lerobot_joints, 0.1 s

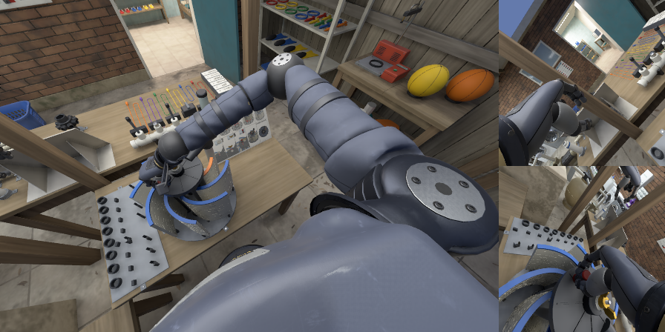R joints 87 16 -109 102 54 -39 42, 471 93 1060, 6 1 -100, 47 88 3, 10, tips 12 34 124, 23 56 124, 11 64 125, -10 43 56, -22 42 51. L joints 102 60 -129 73 135 0 -43, 709 463 1155, 50 9 -86, -84 29 -46, 34, tips 15 -22 124, 23 -71 125, 6 -71 126, -10 -40 66, -22 -39 60. Torso joints 878. Base. Head -30 58. Camera 108 -35 1574, 46 -27 -85, -51 -86 0
{"right_j1.pos": 87.3, "right_j2.pos": 15.9, "right_j3.pos": -109.5, "right_j4.pos": 101.8, "right_j5.pos": 54.3, "right_j6.pos": -39.3, "right_j7.pos": 42.1, "right_grip.pos": 11, "right_thumb_x.pos": 12.2, "right_thumb_y.pos": 34.5, "right_thumb_z.pos": 123.9, "right_index_x.pos": 22.9, "right_index_y.pos": 56.0, "right_index_z.pos": 123.5, "right_middle_x.pos": 10.9, "right_middle_y.pos": 63.9, "right_middle_z.pos": 124.8, "right_ring_x.pos": -9.8, "right_ring_y.pos": 42.9, "right_ring_z.pos": 55.5, "right_little_x.pos": -21.6, "right_little_y.pos": 41.7, "right_little_z.pos": 50.9, "left_j1.pos": 102.5, "left_j2.pos": 60.5, "left_j3.pos": -129.3, "left_j4.pos": 72.7, "left_j5.pos": 134.7, "left_j6.pos": 0.3, "left_j7.pos": -42.7, "left_grip.pos": 36, "left_thumb_x.pos": 15.0, "left_thumb_y.pos": -21.8, "left_thumb_z.pos": 124.0, "left_index_x.pos": 23.2, "left_index_y.pos": -71.0, "left_index_z.pos": 125.1, "left_middle_x.pos": 6.1, "left_middle_y.pos": -71.2, "left_middle_z.pos": 125.5, "left_ring_x.pos": -10.1, "left_ring_y.pos": -40.0, "left_ring_z.pos": 65.8, "left_little_x.pos": -21.6, "left_little_y.pos": -38.6, "left_little_z.pos": 59.6, "t1.pos": 877.6, "forward.pos": 0.0, "left.pos": 0.0, "turn_left.pos": 0.0, "pan.pos": -30.4, "tilt.pos": 58.1}

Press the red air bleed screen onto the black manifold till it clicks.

{"right_j1.pos": 86.0, "right_j2.pos": 15.5, "right_j3.pos": -110.1, "right_j4.pos": 100.2, "right_j5.pos": 53.8, "right_j6.pos": -38.5, "right_j7.pos": 41.7, "right_grip.pos": 0, "right_thumb_x.pos": 21.2, "right_thumb_y.pos": 74.5, "right_thumb_z.pos": 101.9, "right_index_x.pos": 20.9, "right_index_y.pos": 46.0, "right_index_z.pos": 118.5, "right_middle_x.pos": 4.9, "right_middle_y.pos": 35.9, "right_middle_z.pos": 108.8, "right_ring_x.pos": -10.8, "right_ring_y.pos": 42.7, "right_ring_z.pos": 55.5, "right_little_x.pos": -21.2, "right_little_y.pos": 41.7, "right_little_z.pos": 51.2, "left_j1.pos": 101.0, "left_j2.pos": 60.2, "left_j3.pos": -127.4, "left_j4.pos": 71.6, "left_j5.pos": 134.4, "left_j6.pos": -0.5, "left_j7.pos": -43.0, "left_grip.pos": 36, "left_thumb_x.pos": 14.9, "left_thumb_y.pos": -21.7, "left_thumb_z.pos": 123.9, "left_index_x.pos": 23.2, "left_index_y.pos": -71.4, "left_index_z.pos": 124.9, "left_middle_x.pos": 6.2, "left_middle_y.pos": -70.6, "left_middle_z.pos": 125.5, "left_ring_x.pos": -10.2, "left_ring_y.pos": -39.9, "left_ring_z.pos": 65.7, "left_little_x.pos": -21.1, "left_little_y.pos": -38.6, "left_little_z.pos": 59.3, "t1.pos": 877.0, "forward.pos": 0.0, "left.pos": 0.0, "turn_left.pos": 0.0, "pan.pos": -30.4, "tilt.pos": 58.1}
